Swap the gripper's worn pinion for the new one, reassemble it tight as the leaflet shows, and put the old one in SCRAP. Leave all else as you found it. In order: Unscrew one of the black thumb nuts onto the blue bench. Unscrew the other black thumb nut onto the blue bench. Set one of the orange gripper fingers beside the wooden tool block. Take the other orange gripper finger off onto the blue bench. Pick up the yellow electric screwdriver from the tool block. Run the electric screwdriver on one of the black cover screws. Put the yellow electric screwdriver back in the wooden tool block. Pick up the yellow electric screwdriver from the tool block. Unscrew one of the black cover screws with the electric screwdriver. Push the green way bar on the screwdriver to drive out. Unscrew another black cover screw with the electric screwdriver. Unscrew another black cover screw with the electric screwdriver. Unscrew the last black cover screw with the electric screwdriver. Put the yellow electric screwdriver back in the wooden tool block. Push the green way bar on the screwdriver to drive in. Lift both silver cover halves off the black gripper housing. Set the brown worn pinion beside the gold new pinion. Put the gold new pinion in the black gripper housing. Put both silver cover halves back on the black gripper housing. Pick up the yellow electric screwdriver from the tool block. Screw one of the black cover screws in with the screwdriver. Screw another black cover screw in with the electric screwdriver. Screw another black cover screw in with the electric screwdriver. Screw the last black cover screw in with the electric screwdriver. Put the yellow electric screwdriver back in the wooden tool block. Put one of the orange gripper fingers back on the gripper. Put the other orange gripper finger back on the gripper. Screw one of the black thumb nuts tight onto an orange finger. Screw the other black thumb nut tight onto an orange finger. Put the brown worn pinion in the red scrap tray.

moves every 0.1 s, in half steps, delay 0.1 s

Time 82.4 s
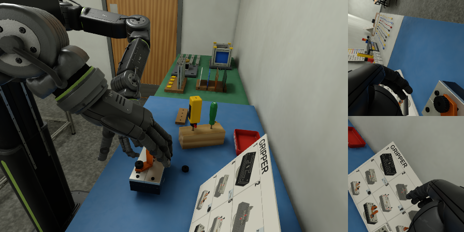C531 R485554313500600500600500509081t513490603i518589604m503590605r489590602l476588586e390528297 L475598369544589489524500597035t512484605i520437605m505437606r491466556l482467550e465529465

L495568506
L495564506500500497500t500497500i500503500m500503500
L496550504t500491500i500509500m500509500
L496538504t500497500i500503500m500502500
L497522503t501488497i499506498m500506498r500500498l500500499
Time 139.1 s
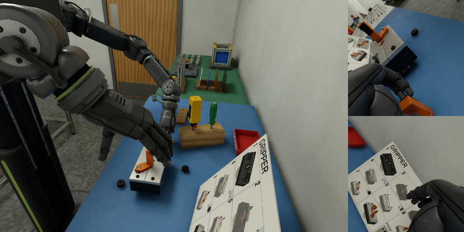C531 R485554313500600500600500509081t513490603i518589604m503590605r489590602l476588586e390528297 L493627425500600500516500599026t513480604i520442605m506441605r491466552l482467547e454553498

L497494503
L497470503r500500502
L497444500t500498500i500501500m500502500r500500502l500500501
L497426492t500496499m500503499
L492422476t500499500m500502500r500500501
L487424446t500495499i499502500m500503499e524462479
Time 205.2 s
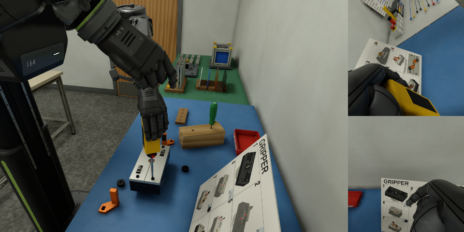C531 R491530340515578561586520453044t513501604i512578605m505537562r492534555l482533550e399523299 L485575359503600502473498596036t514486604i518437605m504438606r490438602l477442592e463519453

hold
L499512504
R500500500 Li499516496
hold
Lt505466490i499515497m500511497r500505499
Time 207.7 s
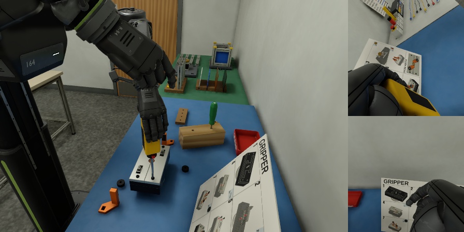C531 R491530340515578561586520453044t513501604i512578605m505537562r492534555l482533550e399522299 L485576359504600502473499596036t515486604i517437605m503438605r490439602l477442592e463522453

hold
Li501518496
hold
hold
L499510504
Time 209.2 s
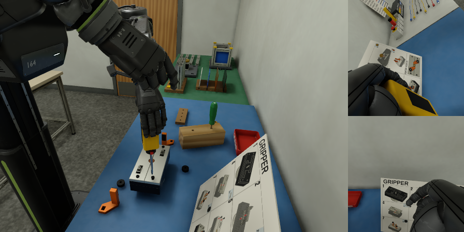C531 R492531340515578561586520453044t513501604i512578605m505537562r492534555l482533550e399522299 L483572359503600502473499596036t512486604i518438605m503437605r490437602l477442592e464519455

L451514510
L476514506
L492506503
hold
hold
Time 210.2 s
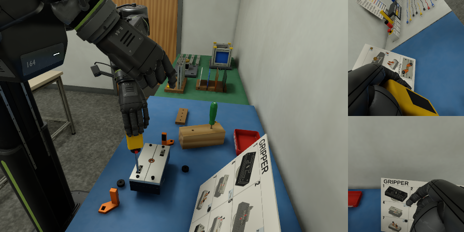C531 R491530340515578561586520453044t513501604i512578605m505537562r492534555l482533550e399522299 L473573361503600502473499596036t513486605i518438605m503438605r490437602l477442592e464519457

L497514503
L497516503
L497514503
L497512503
hold
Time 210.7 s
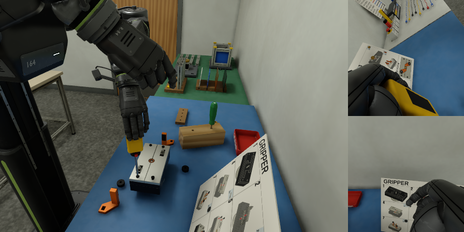C531 R491530340515578561586520453044t513501604i512578605m505537562r492534555l482533550e399522299 L473576360502600502473498596036t513486605i518438605m503438605r490437602l477442592e464521456

hold
hold
hold
hold
hold
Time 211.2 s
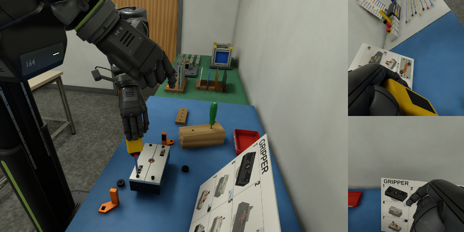C531 R491530340515578561586520453044t513501604i512578605m505537562r492534555l482533550e399522299 L473576360502600502473499596036t513486604i518438605m503438605r490438601l477442592e464521456

hold
L499510504
hold
hold
hold
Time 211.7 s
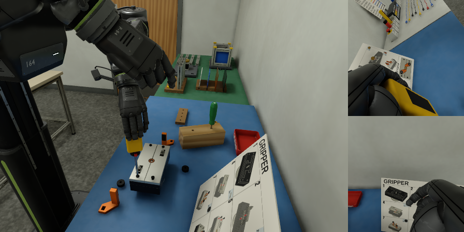C531 R491530340515578561586520453044t513501604i512578605m505537562r492534555l482533550e399522299 L473576360502600502473499596036t513486604i518438605m503438605r490438601l477442592e464521456

hold
hold
L500510506500500500500
hold
hold
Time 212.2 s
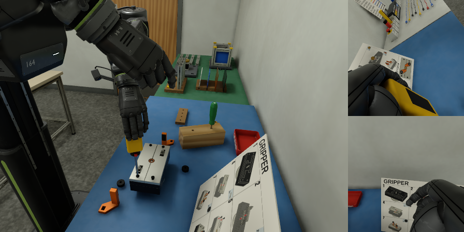C531 R491530340515578561586520453044t513501604i512578605m505537562r492534555l482533550e399522299 L473576360502600502473499596036t513486604i518438605m503438605r490438601l477442592e464521456

hold
hold
hold
L500510503
hold
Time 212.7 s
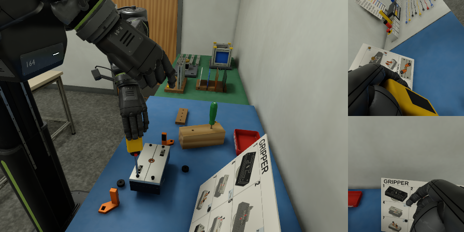C531 R491530340515578561586520453044t513501604i512578605m505537562r492534555l482533550e399522299 L473576360503600502473499596036t513486604i518438605m503438605r490438601l477442592e464521456

hold
L499510504
hold
hold
hold
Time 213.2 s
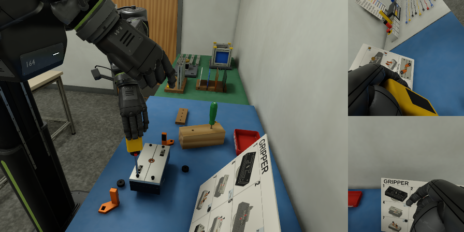C531 R491530340515578561586520453044t513501604i512578605m505537562r492534555l482533550e399522299 L473576360503600502473499596036t513486604i518438605m503438605r490438601l477442592e464521456

hold
hold
hold
hold
hold
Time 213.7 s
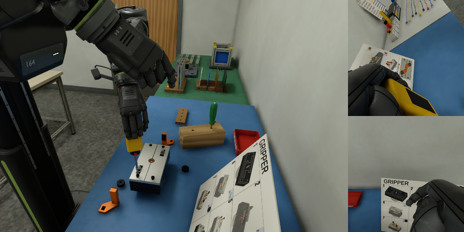C531 R491530340515578561586520453044t513501604i512578605m505537562r492534555l482533550e399522299 L473575360503600502473499596036t513486604i518438605m503438605r490438601l477442592e464521456

hold
hold
L500486506e501486501
L502460513e502472510
L507444544e508464542
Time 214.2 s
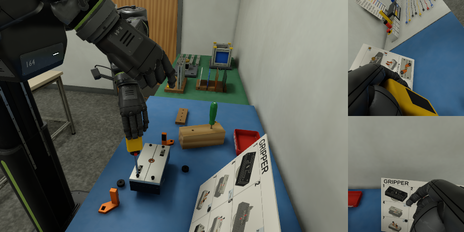C531 R491530340515578561586520453044t513501604i512578605m505537562r492534555l482533550e399522299 L473575361502600503473498596036t514486605i518438605m503438605r490438602l477442592e464519457

L511442582e513468576
L514460617e512478610
L518478634e506488623
L520502638e498500626
L521522631
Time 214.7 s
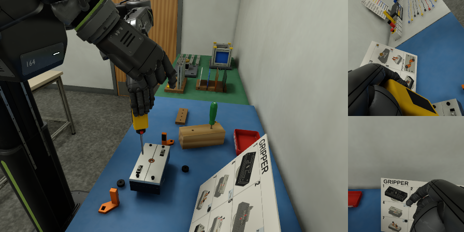C531 R491530340515578561586520453044t513501604i512578605m505537562r492534555l482533550e399522299 L476566377503600502473499596036t514486605i518438605m503438605r490437602l477442592e466514474

L516536605
L509538575
L503528542
hold
hold
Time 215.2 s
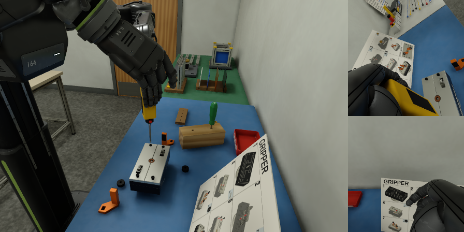C531 R491530340515578561586520453044t513501604i512578605m505537562r492534555l482533550e399522299 L479573398503600502473499596036t514486605i518438605m503438605r490437602l477442592e464518493

hold
hold
L499502501501500501500
L500506503
L497512503
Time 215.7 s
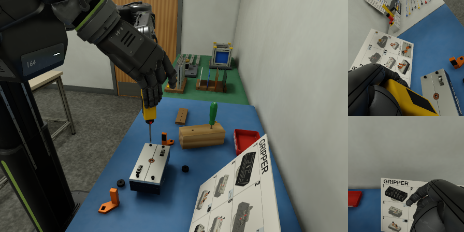C531 R491530340515578561586520453044t513501604i512578605m505537562r492534555l482533550e399522299 L480574398502600503473498596036t514486605i518438605m503438605r490437602l477442592e464519493

L497514503499500501500
L497516503
L497516503
L497512503
L497512503
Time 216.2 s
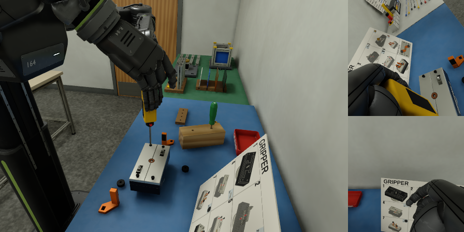C531 R491530340515578561586520453044t513501604i512578605m505537562r492534555l482533550e399522299 L480576398501600502473498596036t514486605i518438605m503438605r490438602l477442592e464520493

hold
hold
hold
hold
hold
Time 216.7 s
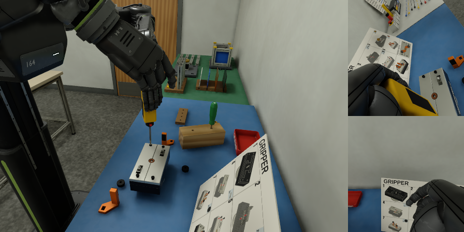C531 R491530340515578561586520453044t513501604i512578605m505537562r492534555l482533550e399522299 L480576398501600502473499596036t514486604i518438605m503438605r490438601l477442592e464520493

hold
hold
L499512504
hold
L499512504
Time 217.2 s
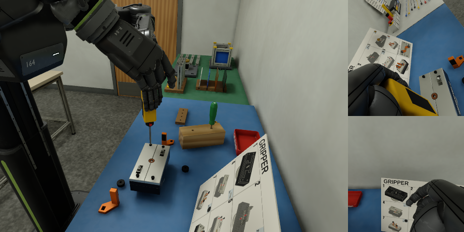C531 R491530340515578561586520453044t513501604i512578605m505537562r492534555l482533550e399522299 L479576398502600502473499596036t514486604i518438605m503438605r490438601l477442592e464520493

hold
hold
hold
hold
hold
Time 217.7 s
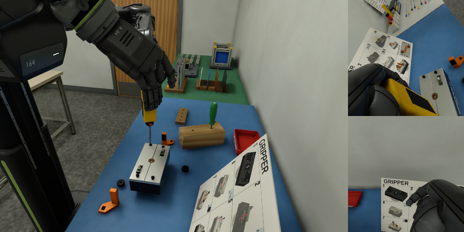C531 R491530340515578561586520453044t513501604i512578605m505537562r492534555l482533550e399522299 L479576398502600502473499596036t514486604i518438605m503438605r490438601l477442592e464520493

hold
L499514504
Li499518495m500510497r500503500
L500514506
hold
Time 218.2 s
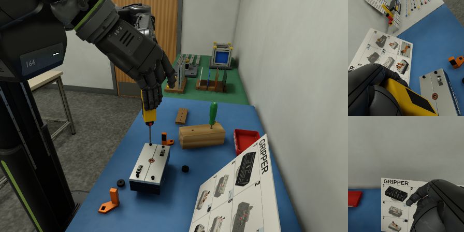C531 R491530340515578561586520453044t513501604i512578605m505537562r492534555l482533550e399522299 L479575398502600502473499596036t513486604i518438605m503438605r490438601l477442592e464520493

hold
L499514504
hold
hold
hold
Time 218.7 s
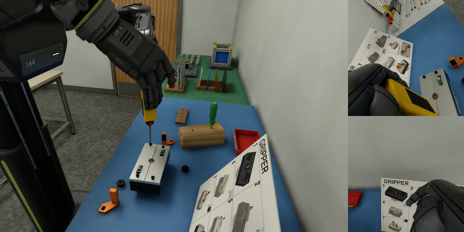C531 R491530340515578561586520453044t513501604i512578605m505537562r492534555l482533550e399522299 L480575398502600502473499596036t514486604i517438605m503438605r490438602l477442592e464520493

hold
hold
hold
hold
hold
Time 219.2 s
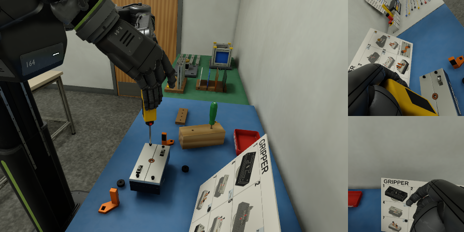C531 R491530340515578561586520453044t513501604i512578605m505537562r492534555l482533550e399522299 L480575398502600502473498596036t514486604i517438605m503438605r490438602l477442592e464520493

hold
hold
L499490504
L504468504
L531464498e502480489
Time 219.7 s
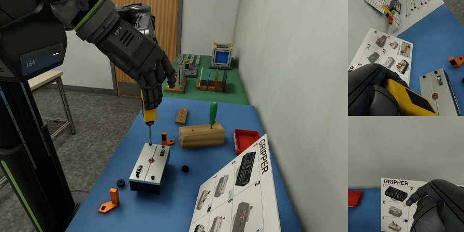C531 R491530340515578561586520453044t513501604i512578605m505537562r492534555l482533550e399522299 L480575398501600502473498596036t514486605i517438605m503438605r490438602l477442592e464520493

L558472492e504488480
L560496492e507504471
L548512494e504514477
L527516497
L511508502
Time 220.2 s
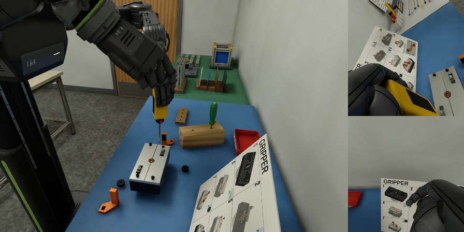C531 R491530340515578561586520453044t513501604i512578605m505537562r492534555l482533550e399522299 L490572397500600503473498596036t514486605i517438605m503438605r490438602l477442592e465518490

hold
hold
hold
L497502500500500497500
L497506500501500496500
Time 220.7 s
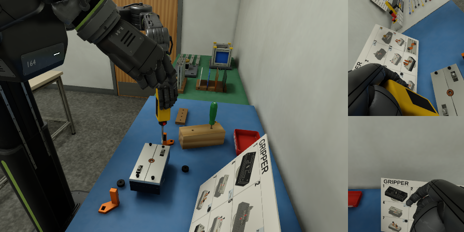C531 R491530340515578561586520453044t513501604i512578605m505537562r492534555l482533550e399522299 L491573397501600502473498596036t514486605i517438605m503438605r490438602l477442592e465519489

L497512500501500496500
L497514503
L497516503
L497516503
L497512503
